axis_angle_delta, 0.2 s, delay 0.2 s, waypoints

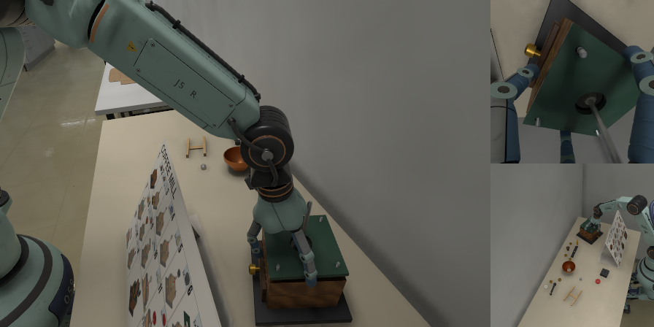R 506 -196 881, 19 -8 -98, 92 -33 20, 130, tips 0 -56 152, 76 29 145, -76 29 145. Base. Camera 316 -458 1303, 30 76 -57, 93 -37 -1

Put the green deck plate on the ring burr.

position: 0.0 0.0 0.1; rotation: -0.32 0.94 -0.12 0.2; gripper: 14.2; thumb: 0.0 -4.8 -1.9; index: 1.8 2.5 -1.5; middle: -1.7 2.6 -1.5
base: 0.0 0.0 0.0
